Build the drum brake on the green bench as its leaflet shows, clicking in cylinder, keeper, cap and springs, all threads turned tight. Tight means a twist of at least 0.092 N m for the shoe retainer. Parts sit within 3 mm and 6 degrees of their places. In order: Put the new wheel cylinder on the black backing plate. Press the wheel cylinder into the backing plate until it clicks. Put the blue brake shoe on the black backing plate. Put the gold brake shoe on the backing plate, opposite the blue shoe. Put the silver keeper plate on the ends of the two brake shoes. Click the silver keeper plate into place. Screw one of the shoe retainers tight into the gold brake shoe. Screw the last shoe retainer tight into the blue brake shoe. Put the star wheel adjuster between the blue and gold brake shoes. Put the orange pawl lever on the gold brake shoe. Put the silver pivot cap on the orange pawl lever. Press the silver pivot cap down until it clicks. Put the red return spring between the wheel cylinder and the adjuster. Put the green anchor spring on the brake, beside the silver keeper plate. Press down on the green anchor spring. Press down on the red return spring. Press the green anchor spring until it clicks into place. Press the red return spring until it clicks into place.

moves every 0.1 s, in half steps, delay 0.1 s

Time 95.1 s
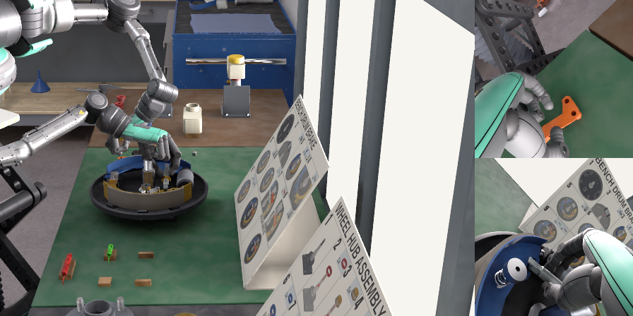C523 R462677647534592479594466506009t515535624i523559625m506560625r490542556l478542551e366652592 L429695706500600500600500494014t517474606i518433607m507456574r490460566l479461559e420608765

R500504500
R500504500
R498504500
hold
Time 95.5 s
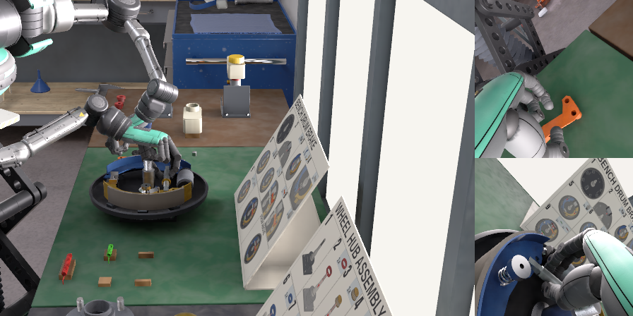C523 R462679647534592479594467506009t515535624i523559625m506560625r490542556l478542551e365652592 L429695706500600500600500494014t517474606i518433607m507456574r490460566l479461559e420608765

R500502500
hold
hold
hold
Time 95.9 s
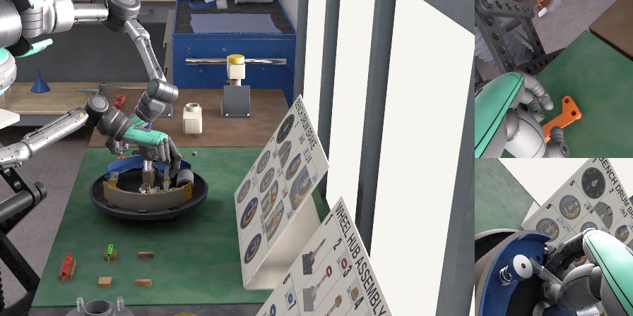C523 R462679647534592479594467506009t515535624i523559625m506560625r490542556l478542551e366652592 L429695706500600500600500494014t517474606i518433607m507456574r490460566l479461559e420608765

Rt501507498i500496499m500497498
Rt500499500i500499500m500499500
Ri500501500m500501500
Rt500499500i499502500m500502500
Rt500499500i500503500m500503500
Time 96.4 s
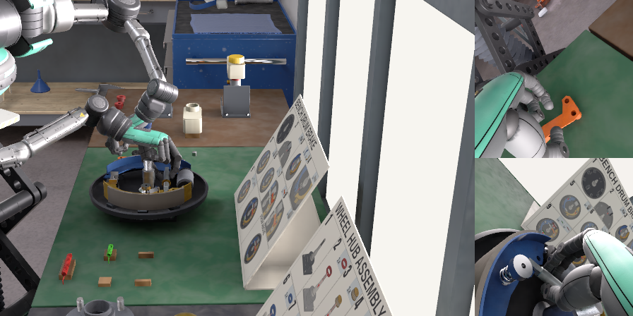C523 R462679647533592478594467506013t515533625i524560626m506560625r490542556l478542551e366652592 L429695706500600500600500494014t517474606i518433607m507456574r490460566l479461559e420608765

Rt500498500i500503500m500503500
Rm500501500
hold
R500498498
R498492498
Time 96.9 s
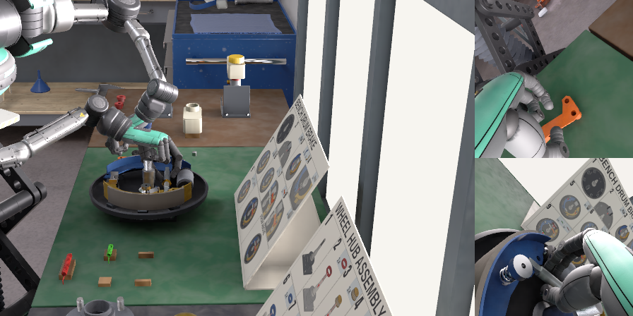C523 R462679647534592479594467506017t514531625i523563626m506563625r490542556l478542551e366652592 L429695706500600500600500494014t517474606i518433607m507456574r490460566l479461559e420608765

R500480498
R500466500r500498503l500500502
R500456502r500498506l500498505
R498450502m500501500r500500505l501497504
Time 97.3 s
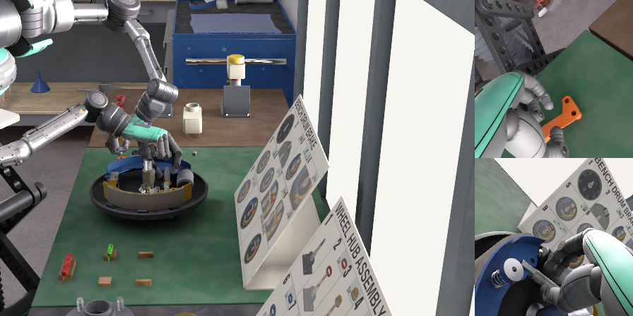C523 R462675647534592479594467506017t514531625i523563626m506563625r490542557l478542552e366652592 L429695706500600500600500494014t517474606i518433607m507456574r490460566l479461559e420608765

R500452500r500500503l501498504e513482495
R500462500r500500502l500500502e513484495
R500478500r500500502l500500502
R500490500r500500502l500500502
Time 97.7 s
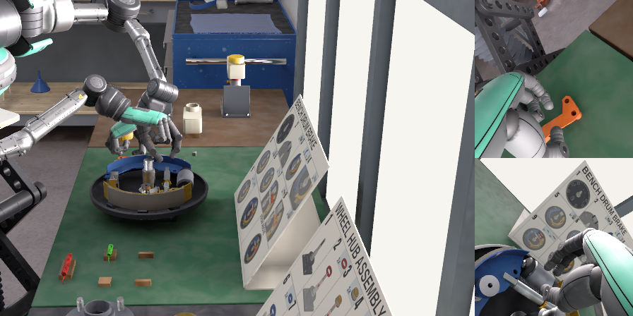C523 R462666647534592479594467506018t514531625i523563626m506564625r490540563l478539557e369649591 L429694706500600500600500494014t517474606i518433607m507456574r490460566l479461559e420608765

Rr500500502
Rr500500502
Rl501500501
Rt500498500i500502500m500499500
Rt500489502i499513502m499493496
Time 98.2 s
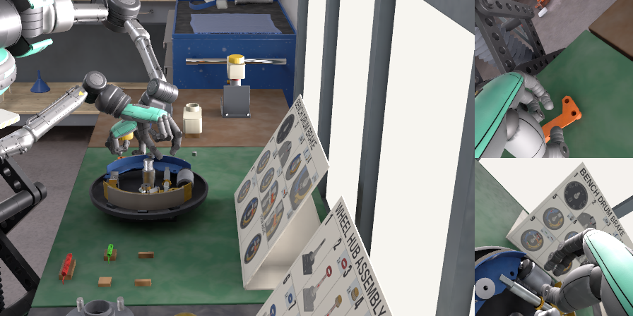C523 R462665647534592479594467506018t514531625i523564626m506564625r490541566l479539559e369648591 L429695706500600500600500494014t517474606i518433607m507456574r490460566l479461559e420608765

Rt500475502i497527502m499482477
Rt501465499i496535498m499481461
Rt501469497i495528496m502490459
Ri494515496m501498478
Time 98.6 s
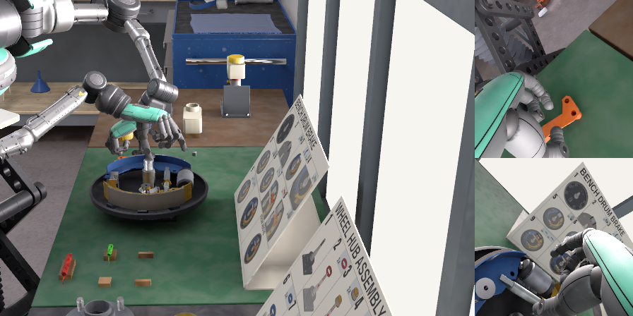C523 R462665647534592479594467506054t515501626i520596626m506543592r490541566l479539559e369648591 L429695706500600500600500494014t517474606i518433607m507456574r490460566l479461559e420608765

Rt500492498m500499492
Rm500500496
hold
hold
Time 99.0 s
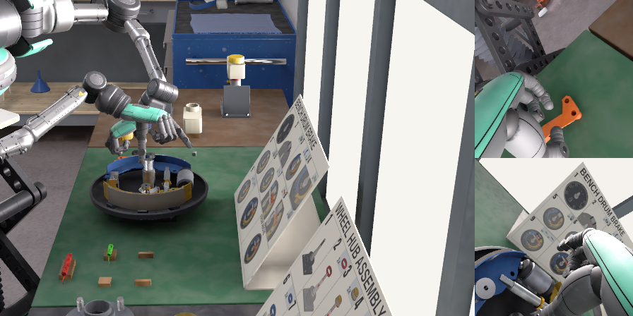C523 R462665647534592479594467506071t515488623i515605624m506543576r490541566l479539559e369648591 L429695706500600500600500494014t517474606i518433607m507456574r490460566l479461559e420608765

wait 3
L498512500502502500500
L498522500
L498522500
L498518500
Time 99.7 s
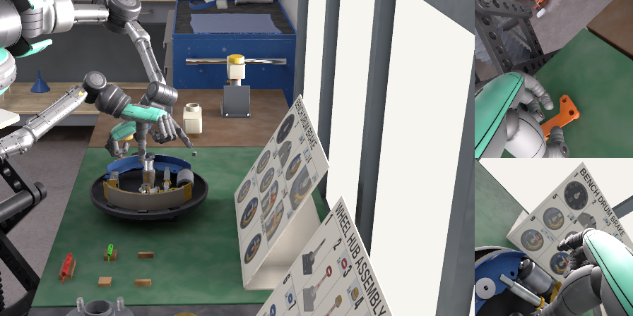C523 R462665647534592479594467506071t515488623i515606624m506543575r490541566l479539559e369648591 L429697706501600501600499493014t517474606i518433607m507456574r490460566l479461559e421609764

hold
L500502500
hold
hold
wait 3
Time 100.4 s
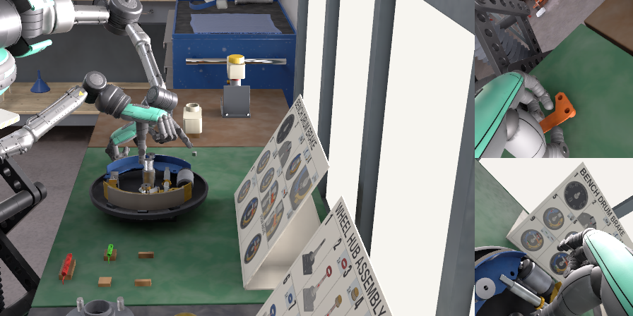C523 R462665647534592479594467506071t515488623i515606624m506543575r490541566l479539559e369648591 L429699706501600501600499493014t517474606i518433607m507456574r490460566l479461559e422610764

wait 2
R500476500t500502501i500492502 Lt501498500i500502500
R497452494500498500500t500507502i500490502 Lt501495500i500505500
R485438472498484502500t500512501i500491501
R471442442497468507500t500505501i500495500 Li500505500
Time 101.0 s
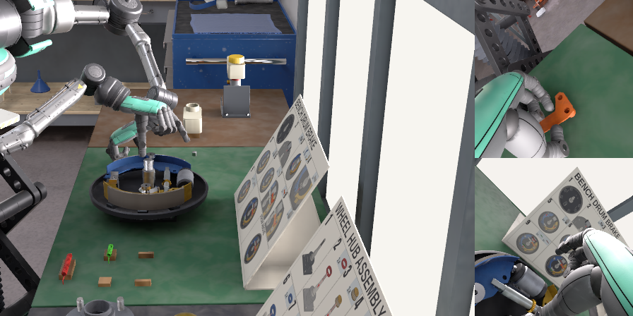C523 R461659646534592479594467507062t515492624i515597626m506543575r490541566l479539559e370647591 L429699707501600501600500493010t518471606i518436608m507456574r490460566l479461559e422610764

R455462413498454511500t500503500 Lt500498500i501505500
R445486394496444513500 Lt500498500i501505500
R440506387494440513500t500504501i500496501m500500499e404462382 Lt500502500i500501500
R440518389492440512500t500500499i499500500 Lt500499498i500502498m500500499r500500499
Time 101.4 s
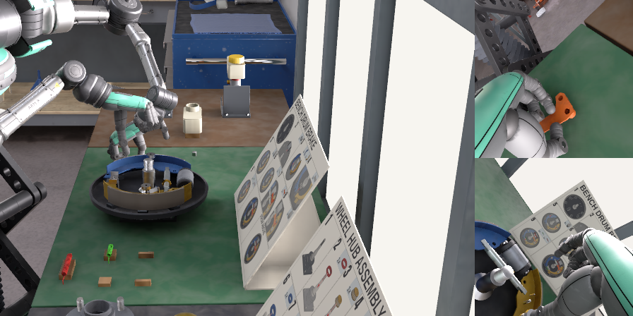C523 R452653628532594488588475541055t515498625i515593625m506543575r490541566l479539559e359643572 L429699706501600501600500493006t518469607i518440608m507456574r490460566l479461559e422610764

R443526391492440510500t500499500i500499500 L500490500t500497498i500503498m500500497r500500497l500499498
R443530391492440510500t500503500i500495500m500500499r500500499l500500499 L502478498500498498500i501504498l500500497
R443536393489442508500t500501500i501501500m500500501r500499500l500499500 L504466489500488498500t500496499i501505498m500500497r500500497
R445544394489442508500t500501500i500499500m500500501 L508458478500476500500t500496498i501507497m500500497r500500497l501500498
